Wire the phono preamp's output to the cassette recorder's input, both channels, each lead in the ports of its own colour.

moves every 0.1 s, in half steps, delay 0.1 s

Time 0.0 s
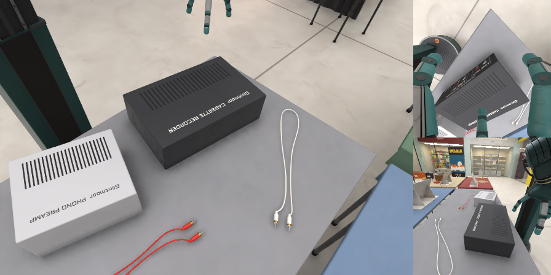C552 R508624484500600500583500444148t500416653i573542653m427542653e460559454

hold
R510512489499492494500t500506500i495497500m505497500
R525532473499480484500t500512500i490494500m510494500
R533546458499474479500t500511500i490494500m510494500
R534550456498470478500t500509500i491495500m509495500
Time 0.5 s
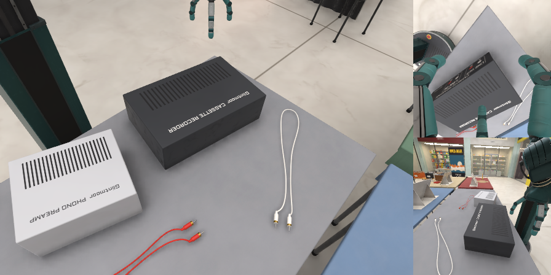C552 R512628480507600500587494452133t500425653i565538653m435538653e461559453

R532544457496468479500t500506500i491495500m509495500
R529540456496468482500t500505500i491495500m509495500
R524534455497466483500t500505500i491495500m509495500
R518528453497464488500t500507500i491495500m509495500
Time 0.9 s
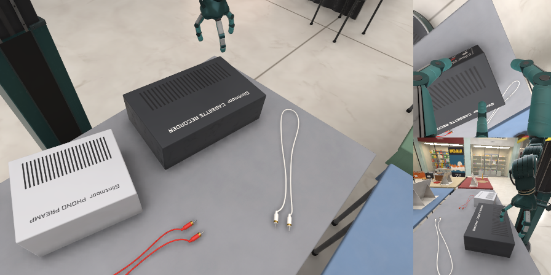C552 R519637471521598501594480474111t500433653i554531653m446531653e461563450

R513526452498464492500t500508500i491495500m509495500
R511520453498464492500t500508500i490494500m510494500
R508518453497464495500t500508500i490494500m510494500
R505516450495464496500t500508500i490494500m510494500
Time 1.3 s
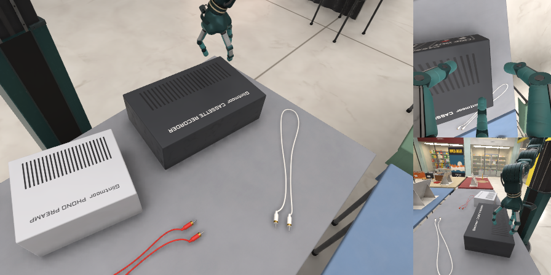C552 R522643461527596507596473500088t500443653i543525653m457525653e460567445

R505510450495462496500t500508500i489494500m511494500
R501514448496462498500t500509500i489494500m511494500
R504510449497464499500t500512500i489494500m511494500
R501508448497464499500t500512500i489493500m511493500
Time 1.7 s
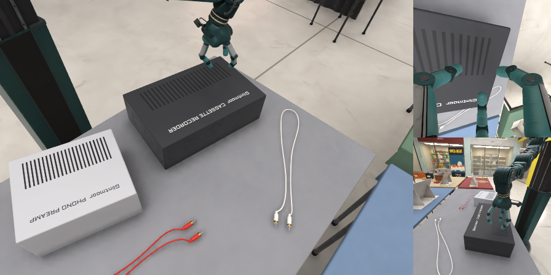C552 R523645450526596512592472527061t500454653i531518653m469518653e460571440

R501506448496462498500t500513499i489493499m511493499
R498508447496462498500t500513499i494497499m506497499
R496504448496462500500t500513500i495497500m505497500
R494502445496464500500t500512500
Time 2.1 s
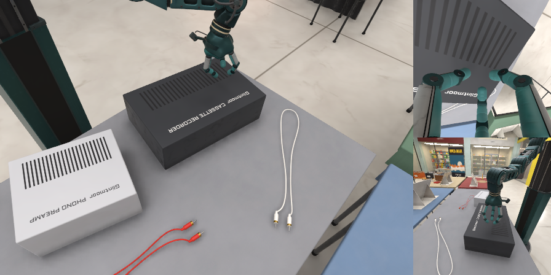C552 R522647439523596517581472552034t500470652i520512652m480512652e459574435

R494500445496464500500t500503498i492495497m508495497
R491502444496462500500t500513494i480488489m520489489
R493500446496462500500t500504499i496498498m504498498
R490500445496464500500t500510497i492495495m508495495
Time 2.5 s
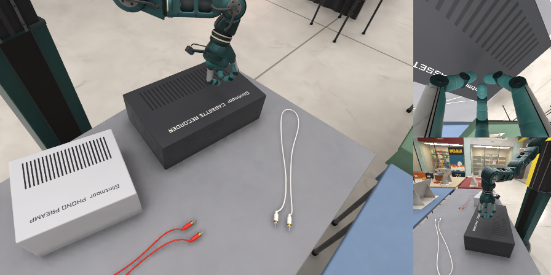C552 R521647428517597520563474573006t500483649i507504647m493504647e457579430

R490498445494464499500t500495503i511506505m489506505
R487498445494462499500t500495503
R487496445496462500500
R486496443496462500500
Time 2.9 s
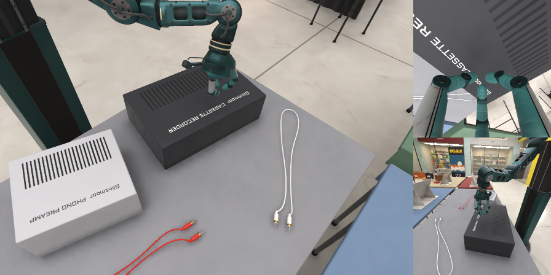C552 R518646416512597520541477588020t500480652i515509651m485509651e453584425

R484496444494464499500
R484496447494464499500
R483494445493464500500
R483492445493462500500
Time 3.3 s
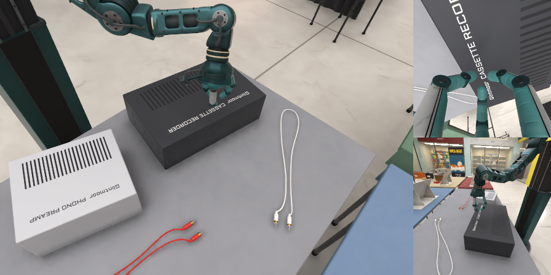C552 R515645404507598519516480597024t500479652i517510652m482510652e449590420

R481494446493462497500
R481492446493464497500
R481494446493464500500
R481492446493462500500
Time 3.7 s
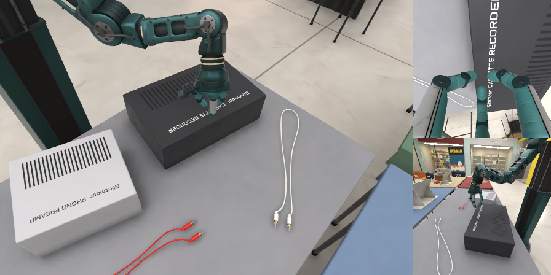C552 R511644392503599516489485598024t500479652i517510652m482510652e444595415

R482492448492462498500
R479492447492464498500
R479492447492464498500
R479492447492464498500
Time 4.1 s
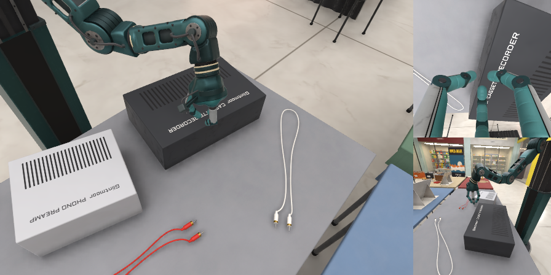C552 R506642379500600510459491591024t500479652i517510652m482510652e438599410

R477492448492464498500
R476492446492464498500
R476494446491464496500
R477492448488464496500
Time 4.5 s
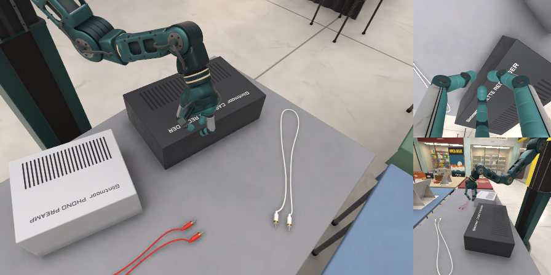C552 R502640369500600504439496579024t500479652i517510652m482510652e434601406

R483494461492474498500
R493496481496488500500
hold
hold
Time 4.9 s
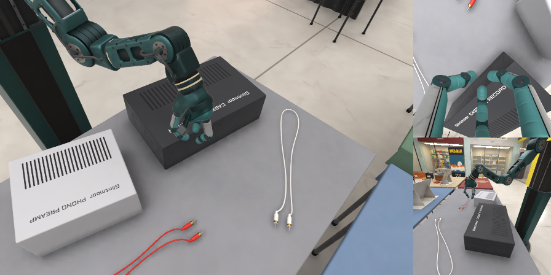C552 R499639362500600499427501569024t500479652i517510652m482510652e431603403

hold
hold
B501500498
B509500488
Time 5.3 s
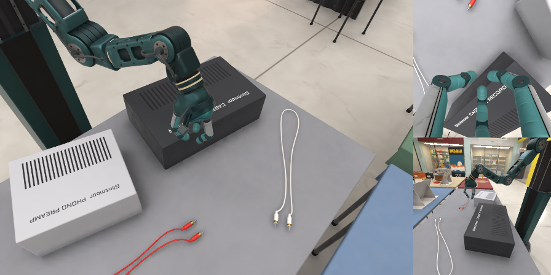C552 R499639362500600499427501569024t500479652i517510652m482510652e431603403

B521499470
R501504494 B533499453
B539498445
B538498447
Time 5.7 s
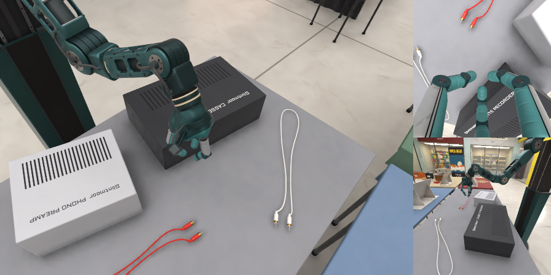C552 R498639344501600499434501576024t500479652i517510652m482510652e434603394

B530499457
R495494504 B516499477
R494490511
hold
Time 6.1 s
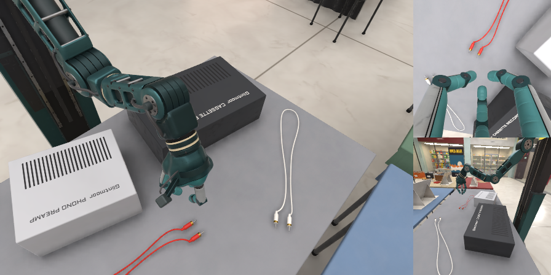C552 R497640322500600500443500582024t500479652i517510652m482510652e438603378

R498496510499500499500
R503502500
hold
hold
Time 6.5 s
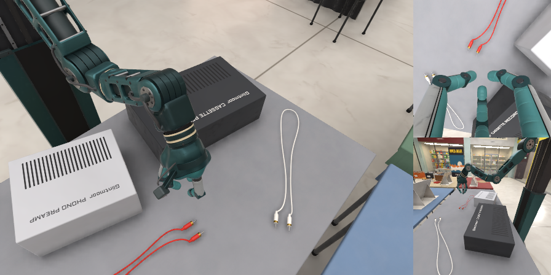C552 R497639325501600499443501582024t500479652i517510652m482510652e437603378

hold
hold
hold
hold
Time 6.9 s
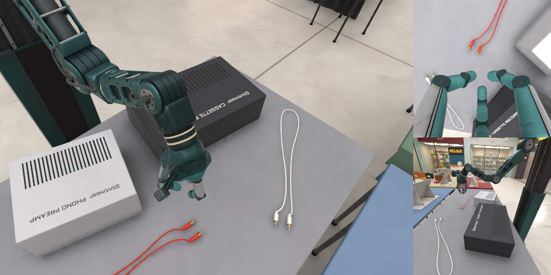C552 R496639324501600499443501582024t500479652i517510652m482510652e437603378

hold
R500510497e500508500
R500522500e500522500
R499536501e500536500
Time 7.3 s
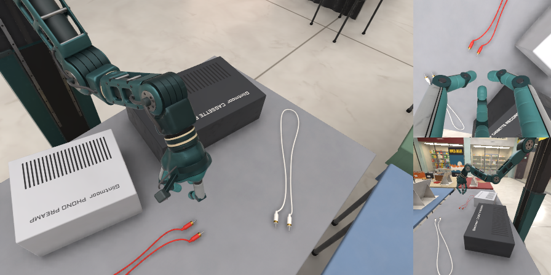C552 R497641324501600499443501582024t500479652i517510652m482510652e437604378

R500548503e499544501
R500554500e499546501
R501550499e499544501
R500542500e500542500
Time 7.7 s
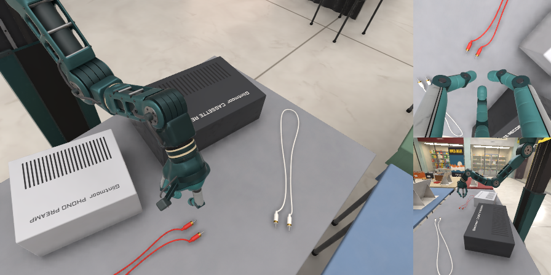C552 R497651324500600499443501582024t500479652i517510652m482510652e437612379

R500540500e500542500
R500538500e500542500
R500540500e500542500
R500540500e500542500
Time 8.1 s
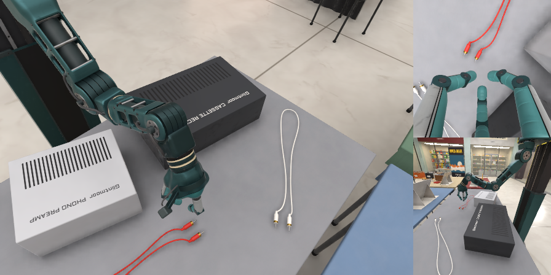C552 R497660324501600499443501582024t500479652i517510652m482510652e437621379

R500542500e500542500
R500538500e500542500
R500530500e503540497
R500516500e503524497
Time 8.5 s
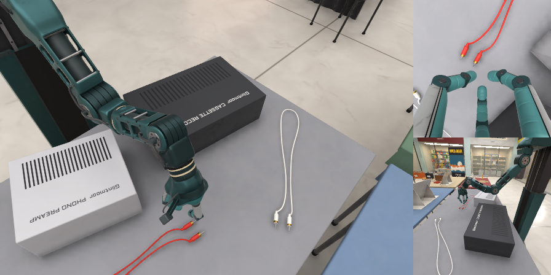C552 R497668324501600499443501582024t500479652i517510652m482510652e437630379

R500504500
hold
hold
hold
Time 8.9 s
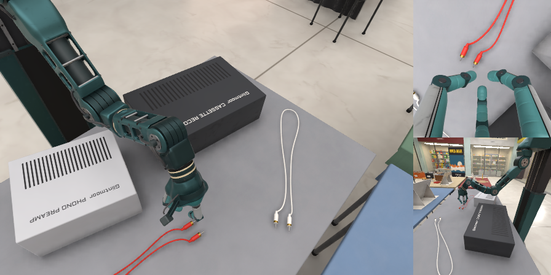C552 R497669324501600499443501582024t500479652i517510652m482510652e437633378

R502506482
R504514466501500501500
R504524472501498501500
R500530489
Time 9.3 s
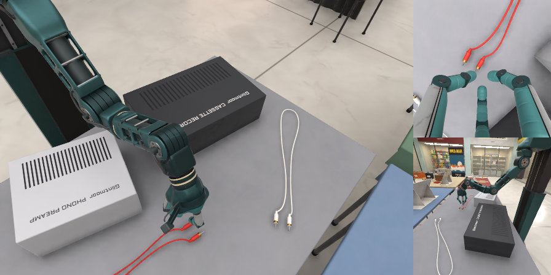C552 R497671320500600500443500582024t500479652i517510652m482510652e438632376

R500520500500498500500
hold
hold
hold
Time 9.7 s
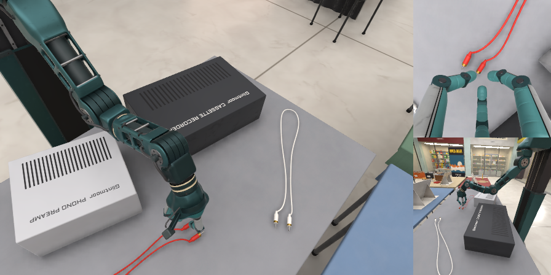C552 R497675320500600500442500581024t500479652i517510652m482510652e438631376

R500520500
R499538501
R498546504
R500542503499502499500
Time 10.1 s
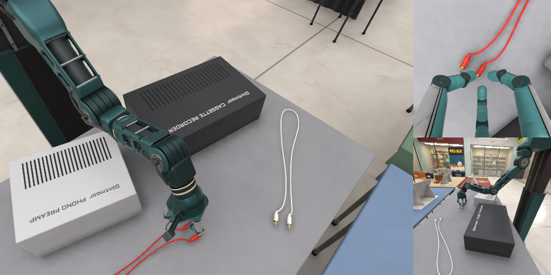C552 R497680320500600500442499581024t500479652i517510652m482510652e438632376

R501534501
R500524500
R500518500
R500514500
